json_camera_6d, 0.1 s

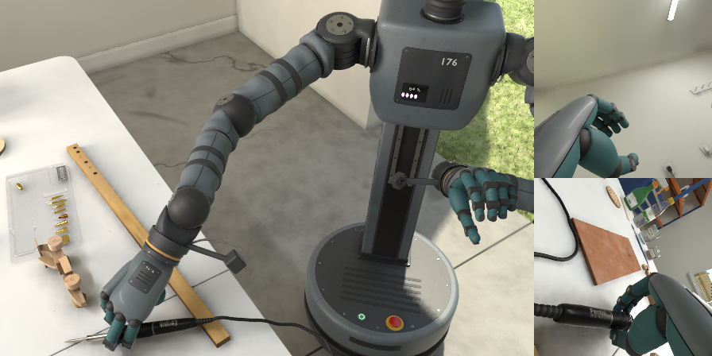R -213 240 848, -37 71 60, -37 48 -79, 22, tips 14 25 124, 23 58 125, 6 67 125, -10 43 56, -22 42 51. L 321 70 830, -3 73 -68, 3 68 73, 39, tips 15 -20 124, 21 -74 126, 4 -74 125, -12 -74 121, -28 -76 109. Camera 771, 0 -74 -67
{"right": {"position": [-0.213, 0.240, 0.848], "rotation": [0.852, 0.516, -0.090, -0.374, 0.478, -0.795], "gripper": 0.022, "thumb": [0.014, 0.025, 0.124], "index": [0.023, 0.058, 0.125], "middle": [0.006, 0.067, 0.125], "ring": [-0.010, 0.043, 0.056], "little": [-0.022, 0.042, 0.051]}, "left": {"position": [0.321, 0.070, 0.830], "rotation": [-0.999, -0.002, 0.040, 0.028, 0.680, 0.733], "gripper": 0.039, "thumb": [0.015, -0.020, 0.124], "index": [0.021, -0.074, 0.126], "middle": [0.004, -0.074, 0.125], "ring": [-0.012, -0.074, 0.121], "little": [-0.028, -0.076, 0.109]}}

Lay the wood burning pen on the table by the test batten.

{"right": {"position": [-0.225, 0.240, 0.848], "rotation": [0.848, 0.522, -0.085, -0.372, 0.475, -0.798], "gripper": 0.007, "thumb": [0.015, 0.034, 0.122], "index": [0.023, 0.054, 0.124], "middle": [0.006, 0.061, 0.123], "ring": [-0.010, 0.043, 0.056], "little": [-0.021, 0.041, 0.052]}, "left": {"position": [0.321, 0.070, 0.830], "rotation": [-0.999, -0.002, 0.040, 0.028, 0.680, 0.733], "gripper": 0.039, "thumb": [0.015, -0.019, 0.124], "index": [0.021, -0.074, 0.126], "middle": [0.004, -0.074, 0.125], "ring": [-0.012, -0.073, 0.122], "little": [-0.028, -0.076, 0.109]}}
